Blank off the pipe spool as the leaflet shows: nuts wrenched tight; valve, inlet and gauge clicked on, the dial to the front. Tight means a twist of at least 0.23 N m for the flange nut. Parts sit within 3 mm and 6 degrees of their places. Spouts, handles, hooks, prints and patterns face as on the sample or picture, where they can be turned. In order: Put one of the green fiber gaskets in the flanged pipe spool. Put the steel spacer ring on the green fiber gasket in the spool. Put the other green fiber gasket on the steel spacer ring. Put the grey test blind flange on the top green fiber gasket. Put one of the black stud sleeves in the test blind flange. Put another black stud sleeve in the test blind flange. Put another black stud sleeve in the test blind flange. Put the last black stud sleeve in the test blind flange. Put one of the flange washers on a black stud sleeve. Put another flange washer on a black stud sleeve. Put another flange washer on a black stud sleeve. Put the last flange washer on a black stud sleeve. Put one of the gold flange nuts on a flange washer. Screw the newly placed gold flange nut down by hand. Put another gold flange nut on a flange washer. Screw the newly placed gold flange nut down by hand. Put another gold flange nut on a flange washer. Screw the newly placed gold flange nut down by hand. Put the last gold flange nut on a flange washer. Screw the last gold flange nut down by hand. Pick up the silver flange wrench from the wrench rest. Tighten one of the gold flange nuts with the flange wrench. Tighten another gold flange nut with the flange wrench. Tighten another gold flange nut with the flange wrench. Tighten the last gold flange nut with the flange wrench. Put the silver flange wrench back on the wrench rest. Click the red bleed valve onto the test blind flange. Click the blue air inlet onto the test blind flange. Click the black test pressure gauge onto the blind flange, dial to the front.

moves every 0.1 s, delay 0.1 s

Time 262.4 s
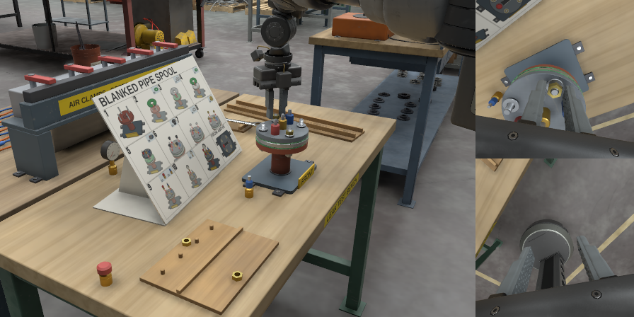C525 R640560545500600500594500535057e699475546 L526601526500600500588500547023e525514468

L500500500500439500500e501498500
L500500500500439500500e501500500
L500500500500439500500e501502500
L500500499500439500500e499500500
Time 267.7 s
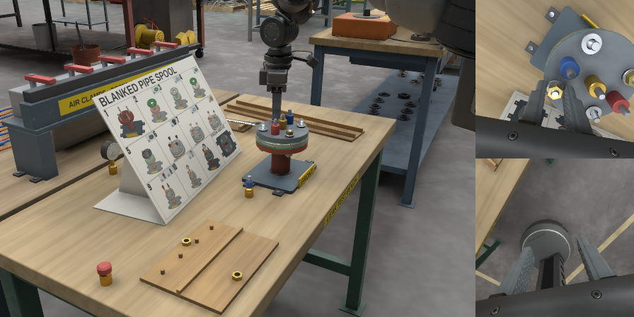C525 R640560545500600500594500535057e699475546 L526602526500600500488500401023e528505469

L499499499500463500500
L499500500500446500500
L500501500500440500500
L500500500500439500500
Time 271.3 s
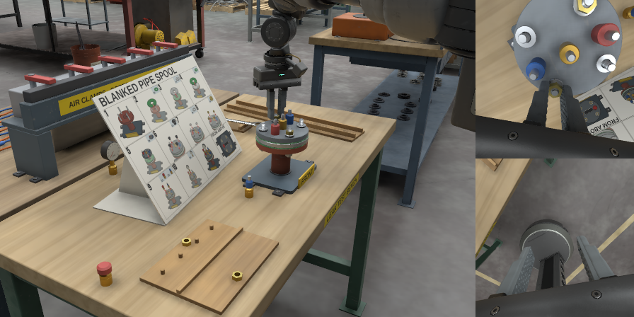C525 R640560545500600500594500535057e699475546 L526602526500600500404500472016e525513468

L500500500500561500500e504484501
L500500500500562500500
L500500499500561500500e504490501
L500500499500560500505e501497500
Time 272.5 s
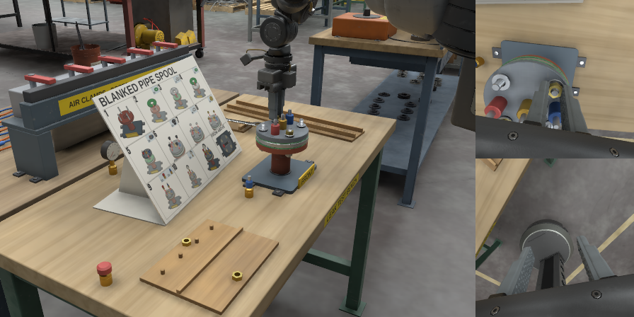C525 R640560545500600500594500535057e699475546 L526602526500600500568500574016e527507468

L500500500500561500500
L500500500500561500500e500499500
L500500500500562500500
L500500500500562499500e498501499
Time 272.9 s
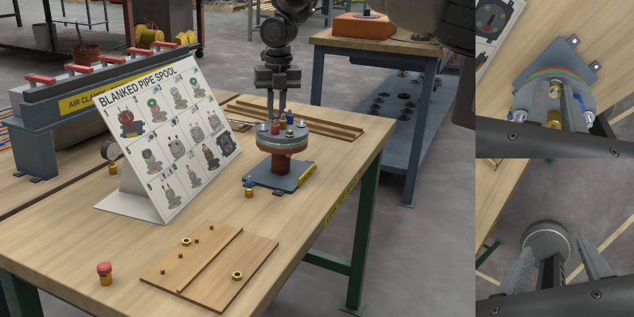C525 R640560545500600500594500535057e699475546 L526602526500600500600500496016e527507468

L500500500500562499500e500502500
L500500500500561499500e500501500
L500500500500561500500e500499500
L501500500500561500500
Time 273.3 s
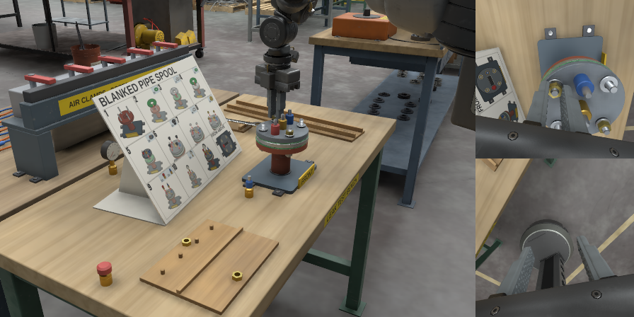C525 R640560545500600500594500535057e699475546 L526602526500600500560500420016e527507468

L501500500500561500500
L501500500500548500500
L501500500500525500500
L501500500500507500500
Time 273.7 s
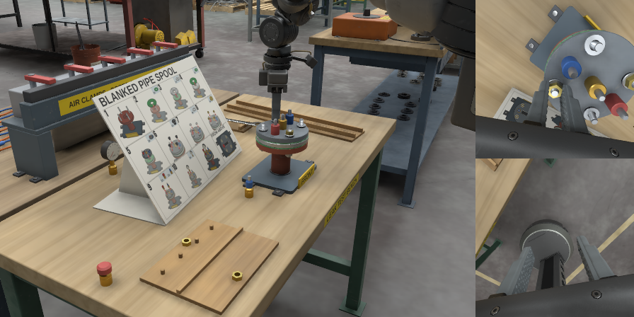C525 R640560545500600500594500535057e699475546 L526602526500600500490500400016e529504469

hold
hold
L501500500500499500510
L501500500500499500507
hold
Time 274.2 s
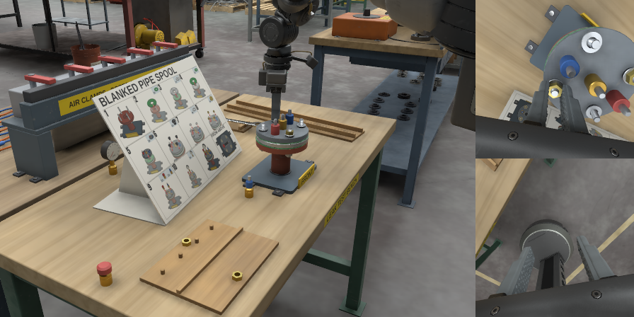C525 R640560545500600500594500535057e699475546 L526602526500600500488500401016e529503469

hold
L499500499500487500500
L499500499500464500500
L499500500500445500500
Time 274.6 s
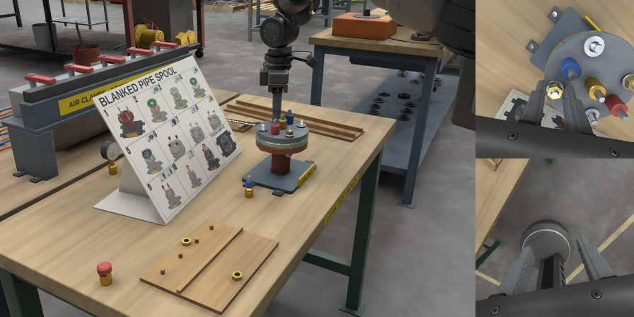C525 R640560545500600500594500535057e699475546 L526602526500600500501500400023e529504469

L499500500500439500500
L500500500500439500500
L501500500500439500500
L500500500500438500500
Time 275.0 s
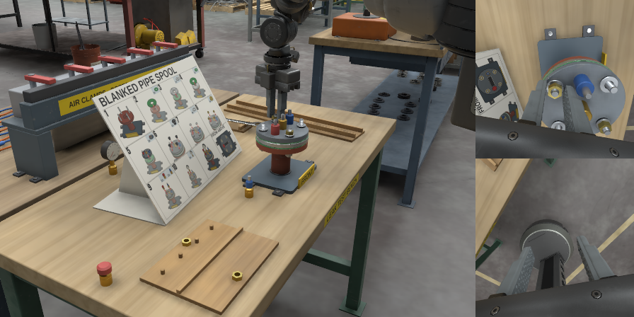C525 R640560545500600500594500535057e699475546 L526602526500600500576500435023e526509468

L499499499500439500500
L500500499500439500500e498509499
L500500500500439500500e500503500
L501500500500439500500e500500500
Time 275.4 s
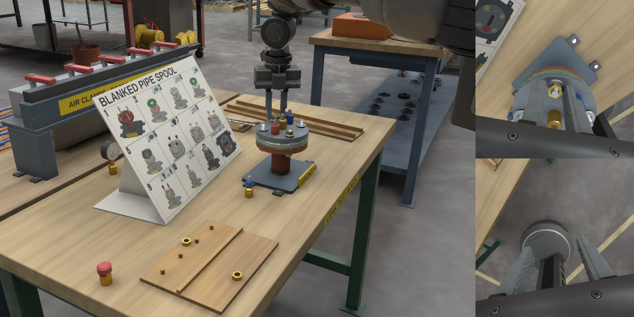C525 R640560545500600500594500535057e699475546 L526602526500600500599500517023e525514468

L501499500500439500500e501499499
L500500500500439500500e500500500
L500500500500439500500e500500500
L500500500500439500500e500500500
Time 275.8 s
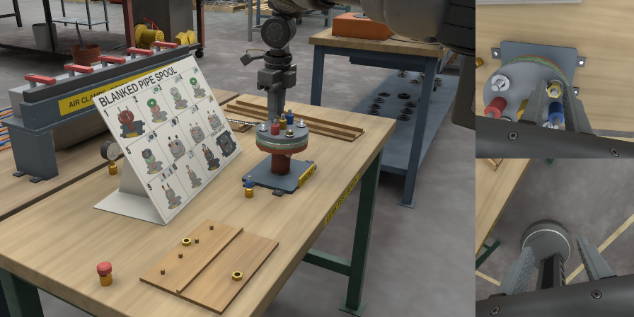C525 R640560545500600500594500535057e699475546 L526602526500600500551500586023e525514468

L500499500500439500500e501500499
L500500500500439500500e501499500
L500500499500439500500e500500499
L500500499500439500500e500500499
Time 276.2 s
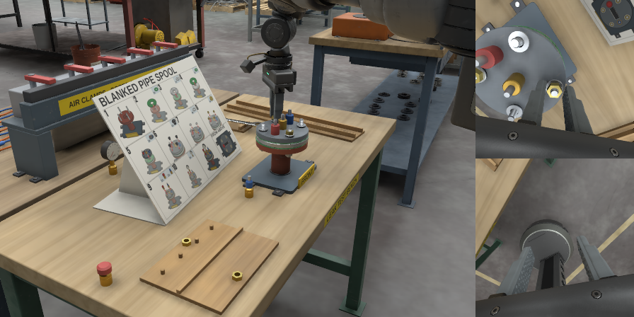C525 R640560545500600500594500535057e699475546 L526602526500600500467500594023e525514468

L500500499500438500500e501499499
L500499500500439500500
L500500500500439499500e500501500
L500501499500438499500e500500499
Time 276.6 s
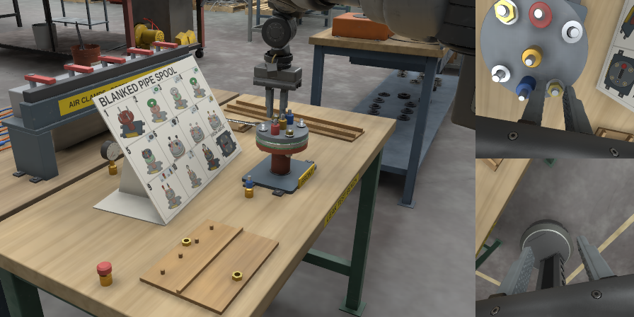C525 R640560545500600500594500535057e699475546 L526602526500600500407500535023e525514468

Re500500500 L500500500500439500500e501497500
L500501500499452500500
L500500499499475500500
L500497500500492500496
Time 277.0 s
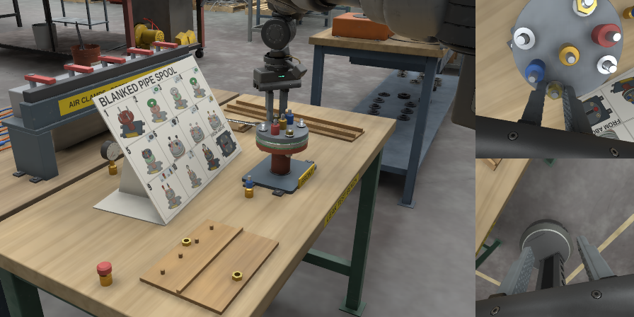C525 R640560545500600500594500535057e699475546 L526602526500600500407500462023e526515468

hold
hold
L500500500
hold
hold
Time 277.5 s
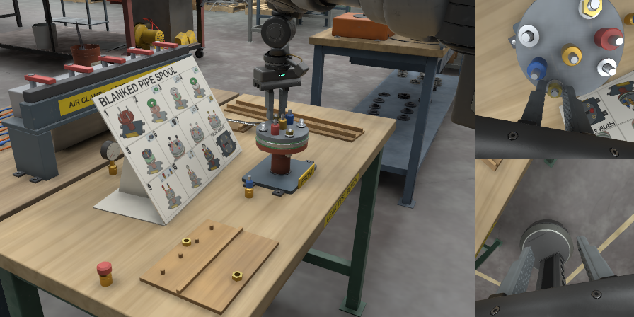C525 R640560545500600500594500535057e699475546 L526602526500600500408500460023e525515468

hold
L500500500500500500496
hold
L500500500500500500496
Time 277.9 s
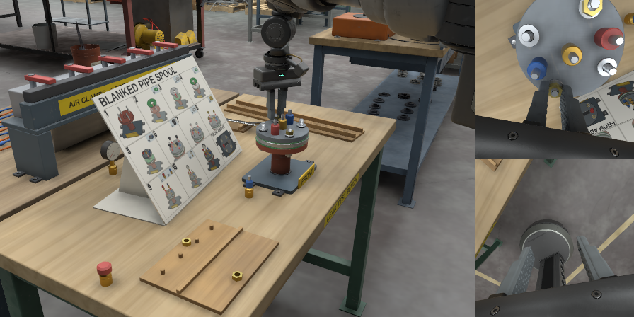C525 R640560545500600500594500535057e699475546 L526602526500600500408500460017e526515468

hold
hold
L500500500500513500500
L500500500501536500500e499490498
L500500500501554500500
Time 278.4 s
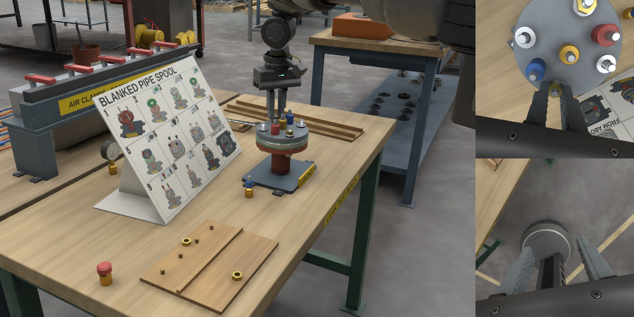C525 R640560545500600500594500535057e699475546 L526602526500600500404500473016e526514468

L500500500500560500500
L500500500500561500500
L500500500500561500500
L500500500500561500500e503493501
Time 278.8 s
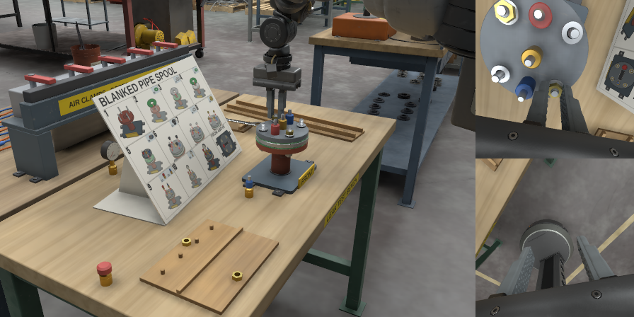C525 R640560545500600500594500535057e699475546 L526602526500600500416500554016e526509468

L500500500500561500500e502498501
L500500500500561500500e499500500
L500500500500560500500e499501500
L500500500500561500500e499501500
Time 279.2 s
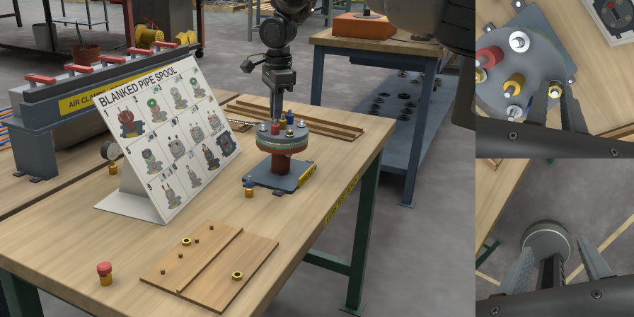C525 R640560545500600500594500535057e699475546 L526602526500600500487500599016e527507468

L500500500501561500500e498500499
L500500500501561500500e498499499
L500500500500561500500e499500500
L500500500500561500500e499501500
